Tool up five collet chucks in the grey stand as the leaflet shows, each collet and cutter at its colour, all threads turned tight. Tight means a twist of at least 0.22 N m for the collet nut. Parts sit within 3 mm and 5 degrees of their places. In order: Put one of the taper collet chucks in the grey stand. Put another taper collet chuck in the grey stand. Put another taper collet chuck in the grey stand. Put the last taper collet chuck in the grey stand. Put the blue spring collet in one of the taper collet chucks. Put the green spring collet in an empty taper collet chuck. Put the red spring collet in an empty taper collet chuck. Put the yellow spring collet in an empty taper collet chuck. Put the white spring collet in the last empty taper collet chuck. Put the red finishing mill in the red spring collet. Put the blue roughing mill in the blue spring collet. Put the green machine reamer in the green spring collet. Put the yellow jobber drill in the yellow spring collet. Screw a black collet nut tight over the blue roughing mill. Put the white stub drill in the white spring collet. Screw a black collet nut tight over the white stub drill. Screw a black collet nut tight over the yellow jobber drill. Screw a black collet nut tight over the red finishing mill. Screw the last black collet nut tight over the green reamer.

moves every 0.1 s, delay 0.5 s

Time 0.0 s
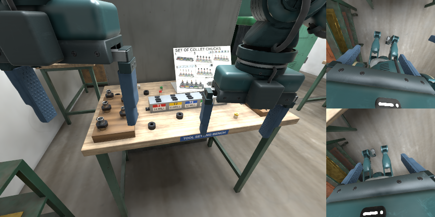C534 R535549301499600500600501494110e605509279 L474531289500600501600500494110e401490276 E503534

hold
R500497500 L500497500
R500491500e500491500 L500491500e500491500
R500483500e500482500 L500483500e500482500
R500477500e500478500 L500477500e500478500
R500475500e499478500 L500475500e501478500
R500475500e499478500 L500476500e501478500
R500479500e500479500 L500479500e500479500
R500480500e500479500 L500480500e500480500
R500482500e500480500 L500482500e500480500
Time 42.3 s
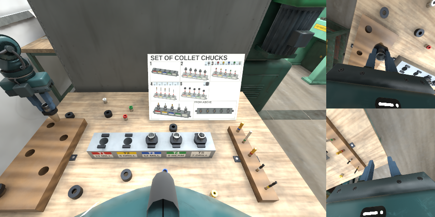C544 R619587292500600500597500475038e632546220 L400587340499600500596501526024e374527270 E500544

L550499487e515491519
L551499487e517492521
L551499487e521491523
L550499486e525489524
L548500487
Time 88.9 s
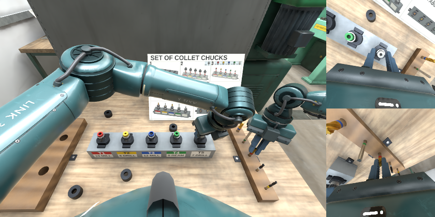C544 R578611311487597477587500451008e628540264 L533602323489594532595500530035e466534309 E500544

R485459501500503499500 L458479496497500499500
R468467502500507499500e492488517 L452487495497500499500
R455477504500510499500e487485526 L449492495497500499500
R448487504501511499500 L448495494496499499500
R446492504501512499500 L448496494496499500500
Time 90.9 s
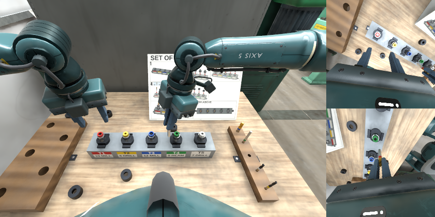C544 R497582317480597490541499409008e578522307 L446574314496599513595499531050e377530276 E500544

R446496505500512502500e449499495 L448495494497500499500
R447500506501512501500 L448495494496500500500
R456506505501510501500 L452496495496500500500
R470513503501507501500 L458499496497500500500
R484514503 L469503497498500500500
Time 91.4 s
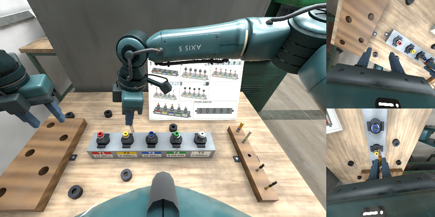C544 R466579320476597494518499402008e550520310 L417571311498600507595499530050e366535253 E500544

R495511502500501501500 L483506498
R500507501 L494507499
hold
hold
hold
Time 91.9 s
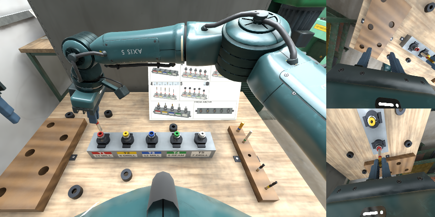C544 R444582321475597499501499400008e530523306 L392570308501600501595499530050e365538241 E500544

R500503501
R499507501
R499510500
R500511499
R500513500500500501500
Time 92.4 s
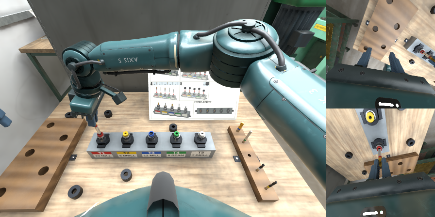C544 R443585322474597499501499400008e530524306 L389572308500600500595500530050e364539240 E500544

R500515500
R500512500
R500507500
hold
hold
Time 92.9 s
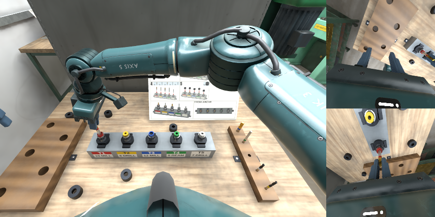C544 R443590322473596499501499400008e530527307 L389572308500600500595500530050e364539240 E500544

hold
R500503500500500499514
hold
R500501500
hold
R505497501500500500508
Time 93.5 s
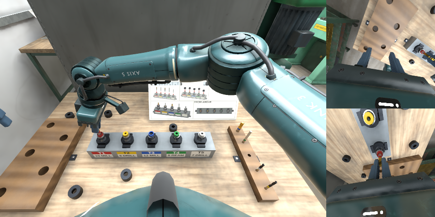C544 R443593322473596499500499400008e530529307 L389572308500600500595500530050e364539240 E500544

R511494502
R524493503500500499500
R540496505500500498500
R550499507500500497500
R553501507499500497500
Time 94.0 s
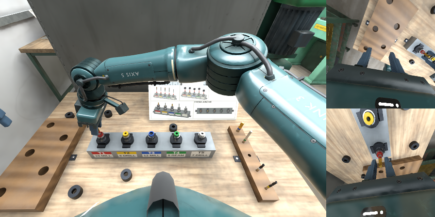C544 R443594322474596498500499400027e530529307 L389572308500600500595500530050e364539240 E500544

R553502506499500496500
R553503506500500496500
R553503506500500497500
R553502507499500497500e542493494
R553502507499500496500e540494492
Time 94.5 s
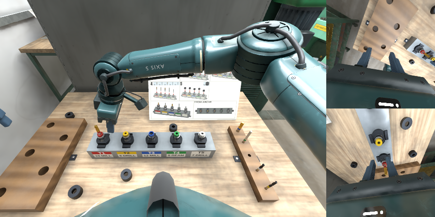C544 R462592324477597499500499400030e550524311 L389572308500600500595500530050e364539240 E500544

R553502507500500496500
R553503507500500497500
R553503507500500497500
R553502506500500496500
R552502506500500496500
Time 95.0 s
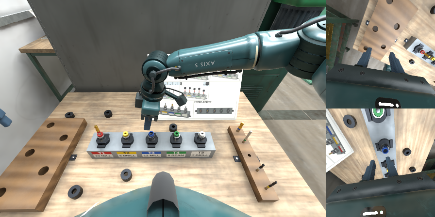C544 R491593328482598499500499400030e573522308 L389572308500600500595500530050e364538240 E500544

R553502507499500497500e532500481
R552502507499500497500
R553502507500500496500
R553502507500500496500
R553503507500500497500
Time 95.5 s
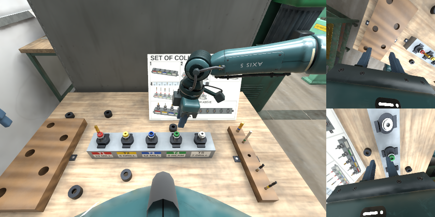C544 R520595332488599500500500400030e595523300 L389572308500600500595500530050e364539240 E500544

R552503507500500497500
R552503507500500496500e519504480
R551504507500500496500e516502481
R542507505500500497500e512505486
R530510504e508505491
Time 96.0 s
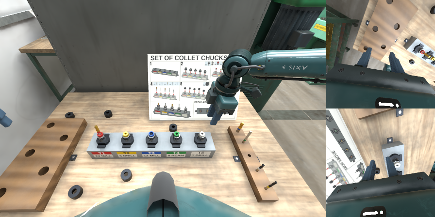C544 R549596335494600499500499400030e611525288 L389572308500600500595500530050e364539240 E500544

R517510503
R507508501500500499500
R502505500
R500503500
hold
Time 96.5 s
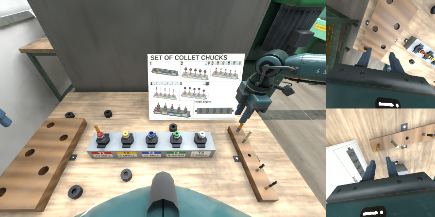C544 R575599339499600499500499400030e619527279 L389572308500600500595500530050e364538240 E500544

hold
hold
hold
R499505500
R499512500
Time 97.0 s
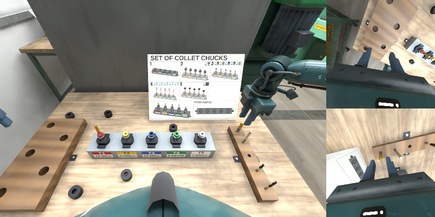C544 R578602339500600499500499400030e619529279 L389572308500600500595500530050e364539240 E500544

R500517500
R501520500
R500517500
R500511499
R500505500
hold
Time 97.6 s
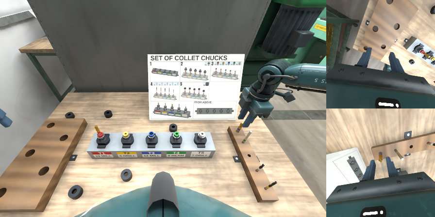C544 R578607339500600499500499400030e619530280 L389572308500600500595500530050e364539240 E500544

hold
R500500500500500500470
hold
hold
hold
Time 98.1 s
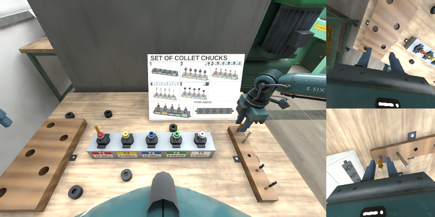C544 R578612339500600499500499400030e618532281 L389572308500600500595500530050e364539240 E500544

hold
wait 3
R500498500
R500491500
R499482500
R496471500
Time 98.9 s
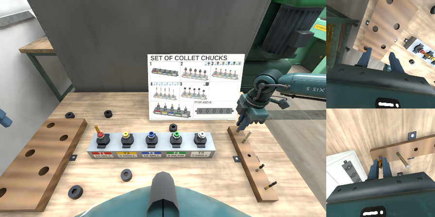C544 R578612339500600499500499400011e618532281 L389572308500600500595500530050e364539240 E500544

R491463499
R478466496e495483502
R464474493
R455482491
R452488491
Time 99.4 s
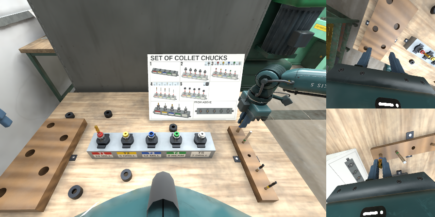C544 R578604339499600500500500400011e619530280 L389572308500600500595500530050e364539240 E500544

R451491491
R450492490e475488521
R450492491e472488521
R451492491e470490520
R451493491e468491519
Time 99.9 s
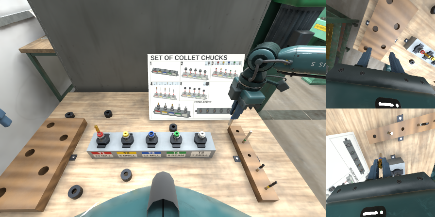C544 R558591335500600499500499400011e613522286 L389572308500600500595500530050e364539240 E500544

R451492491
R450492491
R450492490
R451492490
R452493491
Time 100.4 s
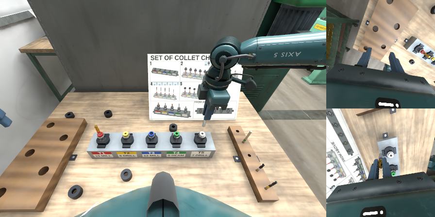C544 R531587330500600499500499400011e596516297 L389572308500600500595500530050e364539240 E500544

R452495491e459493508
R456498492
R468504494501500500500
R480508496 L500500500
R491508499
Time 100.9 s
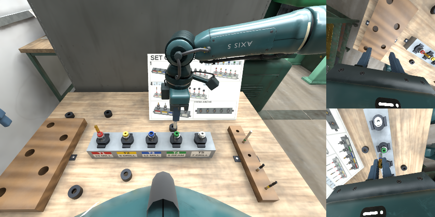C544 R504582325500600499500499400011e575514306 L389572308500600500595500530050e364539240 E500544

R497506500
R500503500
hold
hold
R500503500
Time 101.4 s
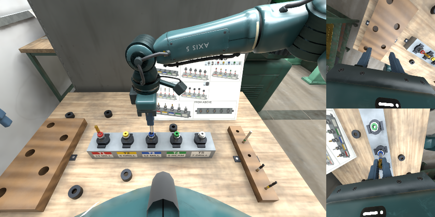C544 R488585322500600499500499400011e560514308 L389572308500600500595500530050e364539240 E500544

R500507500
R500509500
R500508500
hold
hold
hold
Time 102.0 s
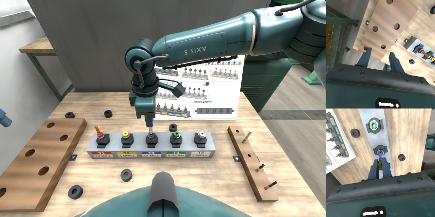C544 R488586322500600499500499400011e560515308 L389572308500600500595500530050e364539240 E500544

hold
R500504500
R500509500
R500511500
R500510500
R500508500
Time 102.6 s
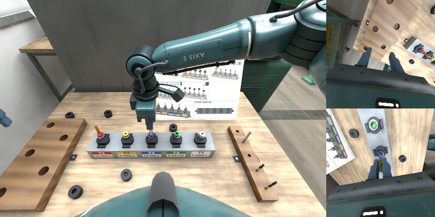C544 R488589322500600499500499400011e560516309 L389572308500600500595500530050e364539240 E500544

R500505500
R500502500
hold
hold
R500502500500500500513
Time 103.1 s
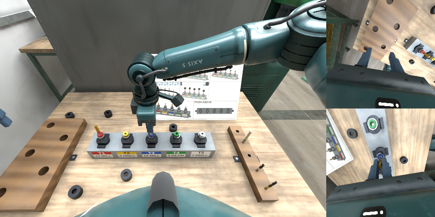C544 R488594322500600499500499400011e559519310 L389572308500600500595500530050e364539240 E500544

hold
hold
hold
R504497500500500500506
R511493500
R524493501
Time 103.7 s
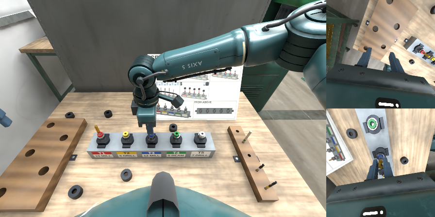C544 R488595322500600499500499400024e559519310 L389572308500600500595500530050e364539240 E500544

R540495501
R550498502
R553500502
R554501502499500500500e547498483
R553501502
